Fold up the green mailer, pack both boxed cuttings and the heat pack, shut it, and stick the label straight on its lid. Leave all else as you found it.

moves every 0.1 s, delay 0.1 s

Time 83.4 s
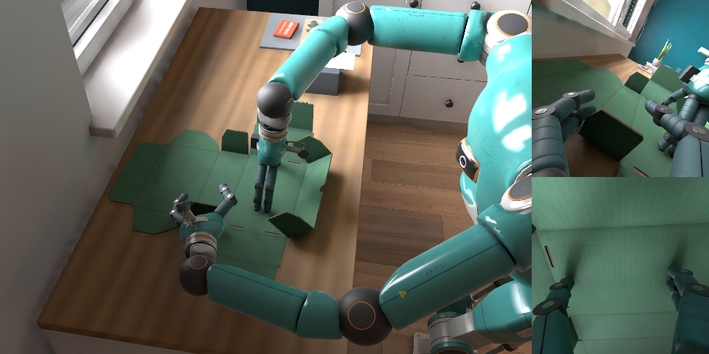C545 R496733481495600501477500403126t500425645i512573647m488574646e544667539 L463722460495516599592463510067t500542642i512458643m488459643e534704375

L515487495503503502500
L517488495503504503500
Ri500498502 L519490494504504503500m500507500
L521493493504504503500m500510500
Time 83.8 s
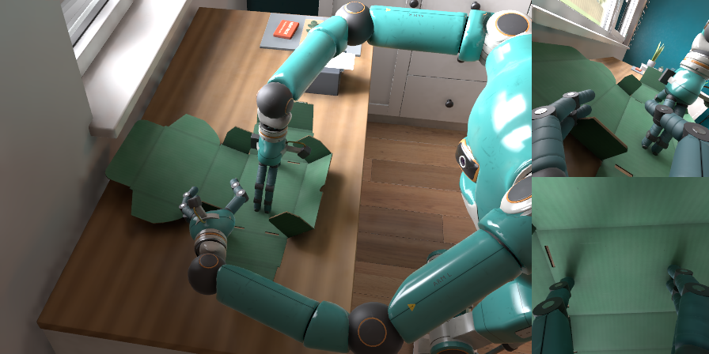C545 R496733480495600501477500403126t500425645i512573647m488574646e544667539 L469715458498512599594467506071t500543642i512458643m488452643e537705369

L523497493503504504500m500511500
L524502493502504505500m500512500
Ri500497501 L524506493501505506500m500512500
L523509493501505506500m500511500e512506487
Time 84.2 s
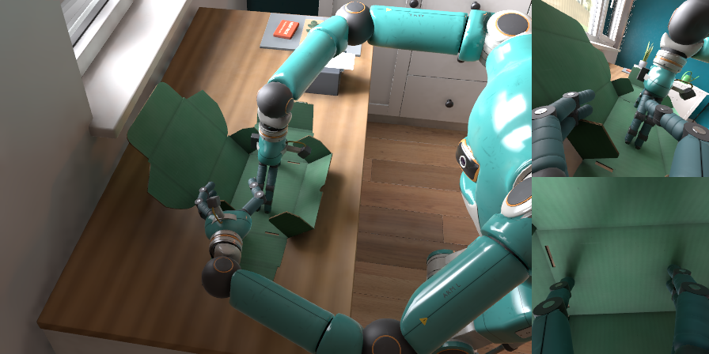C545 R496732481495600501477500403126t500426646i512573647m488574646e544667539 L479712455503507600597477498069t500543642i512458643m488456643e544709361

Ri500497500 L519512494501505504500e510506490
L515513495501504502500m500507499e509507494
L511513496501503501500e507507497
Ri500497501 L508512497501502500500m500501500
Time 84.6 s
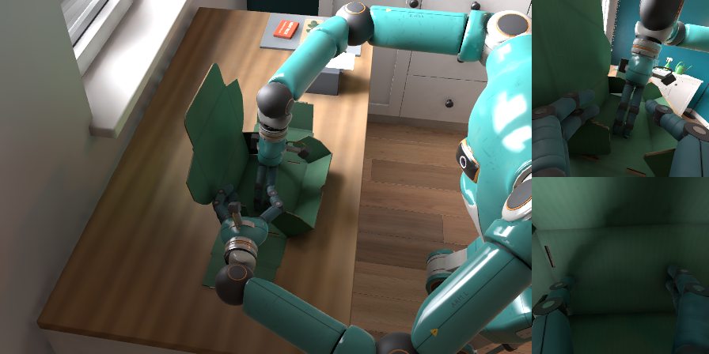C545 R496733480495600501477500403126t500426646i512573646m488574646e544667539 L487714453509506599599486492064t500543642i512458643m488465643e547710358

Lm500498500
Rm500499501 L500508500500501498500m500496501
Ri500497502 L498507500m500495501
Lm500494501
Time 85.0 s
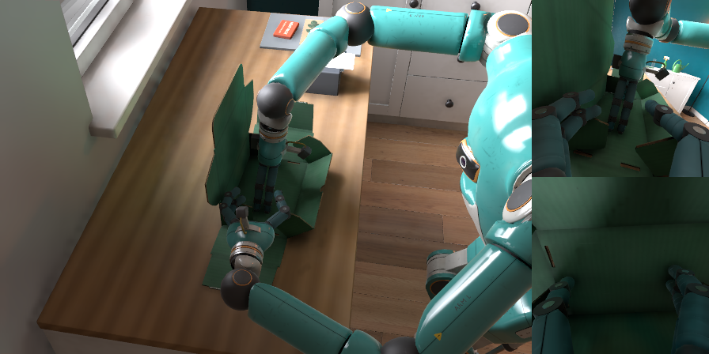C545 R496733480495600502477500403126t500426646i512573646m488574646e543667539 L489715452510505599599488490064t500543642i512458643m488465643e548711358

Lm500493500
R502511500t500509501i500489501m500491500 Lm500492500
R504500499t500512500i500487500m500488500 L497509499m500491500
R507485498t500512500i500486501m500488500 L497511499m500491500
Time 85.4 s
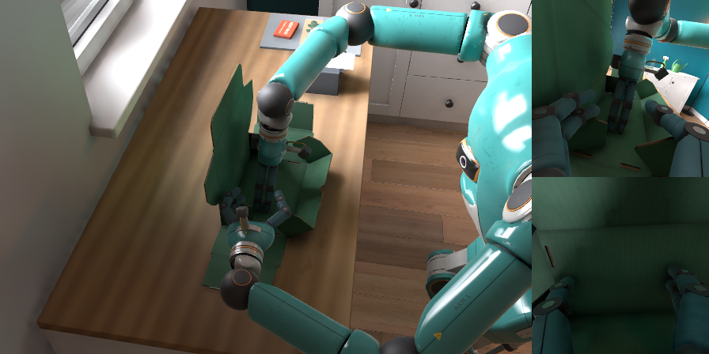C545 R497733481495600502477500403126t500426645i512573646m488572647e544667539 L489715452511505599599488490065t500543642i512458643m488464643e548711358

R509467498t500510500i500486501m500488500e501478502 L498512498m500490500
R513459495501500502500t500507500i500488500m500489500e503472505 L498513498m500489500
R519465491501500504500t500505500i500495500m500495500 Lm500488500
R527477485502500508500t500505500i500495500m500495500 Lm500487500
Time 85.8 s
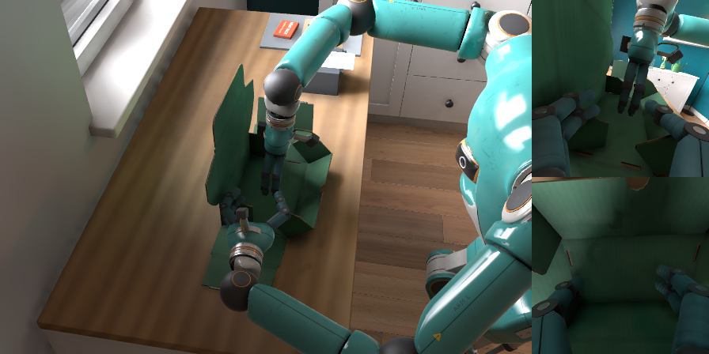C545 R501721479494600504477502403098t500441646i512556647m488556647e544659540 L489715452511504599599489490065t500543642i512458643m488464643e548712358

R535490479503500513500t500506500 Lm500486500
R540498475503500516500t500509501i500488500m500488500 Lm500485500
R542502473503500517500t500499500i500499500m500498500 Lm500484500
R541503473504500517500t500502500i500497500m500497500 Lm500483499
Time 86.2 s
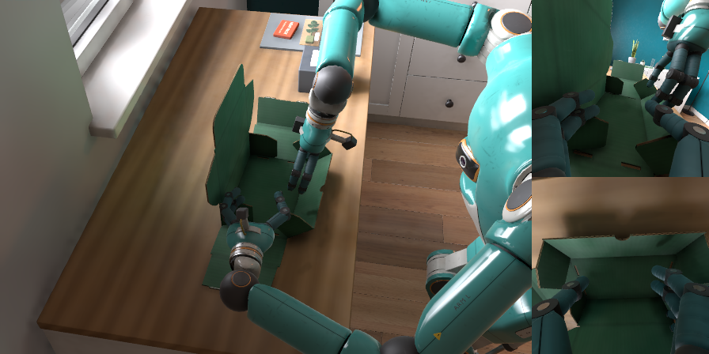C545 R518714470472596508477501403081t500449646i512547647m488547647e544653537 L490715452511504599599489490065t500543642i512458643m488463643e548712358

R540505474504501517500t500499499i500504500m500504500e492492460 Lm500482499
R529514480502501513500t500501499e494499462 Lm500482499
R512529490501500507500 Lm500482499
R499536497
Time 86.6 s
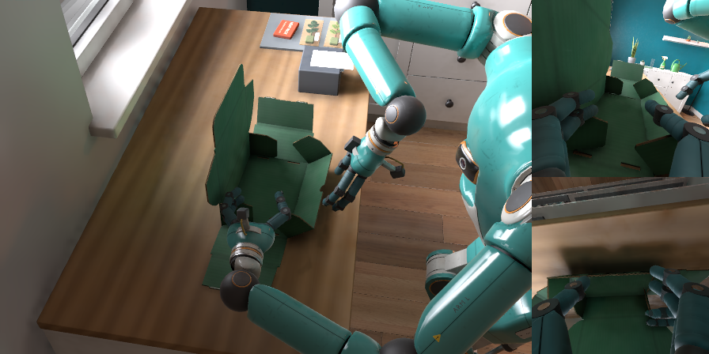C545 R532717461453587512477500403084t500448646i512549647m488549647e542651525 L490715452511504599599489489066t500543642i512458643m488461643e548712358

R495537501 Lm500484499
R491521501
R485503503
R481490505499500497500
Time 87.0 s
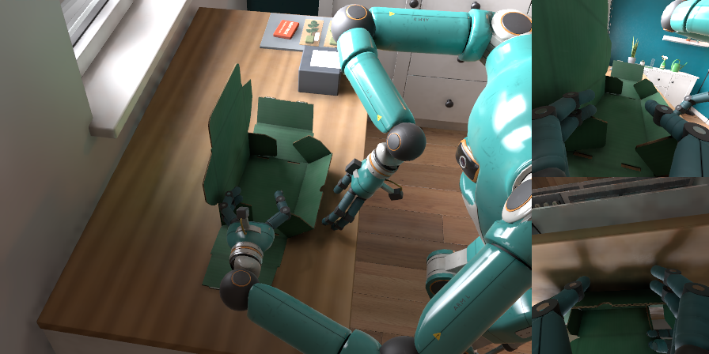C545 R530730460451586511477500403085t500448645i512550647m488550647e541659524 L490715452511504599599489489068t500543642i512458643m488459643e548712358

R479484505498500493500
R477485505498500491500
R476489505498500491500
R479494505498500492500
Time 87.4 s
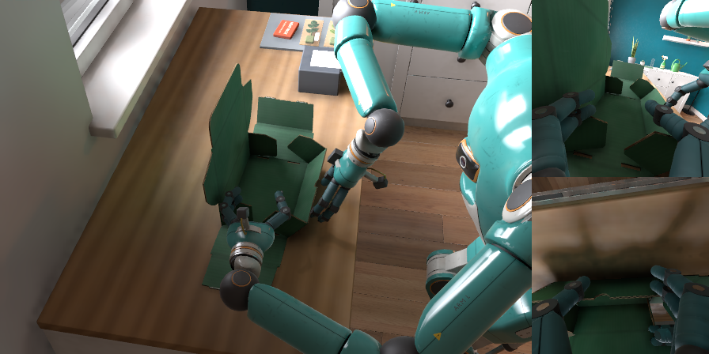C545 R522723462460591509477500403085t500448645i512550647m488550647e542656530 L490715452511504599599489489068t500543642i512458643m488457643e548712358

R483497505498501494500 Lm500486499
R488498503499501497500 Lm500490499
R493500501
Re500496498 Lm500492500
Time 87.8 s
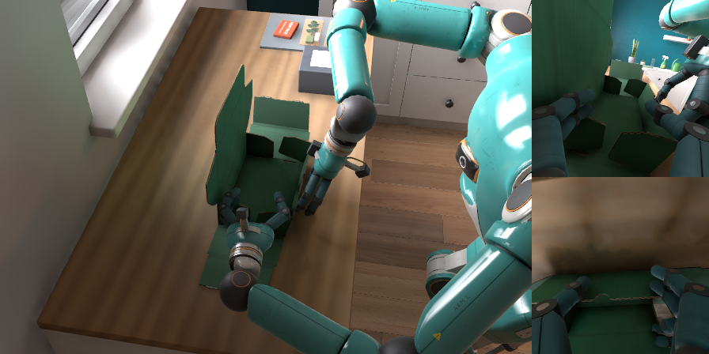C545 R517722464467594508477500403085t500448645i512550647m488550647e542656532 L489715452511504599599489490070t500543642i512458643m488454643e548712358

Lm500493500
Lm500494500
Lm500494500
R497501501m500501500 Lm500495500
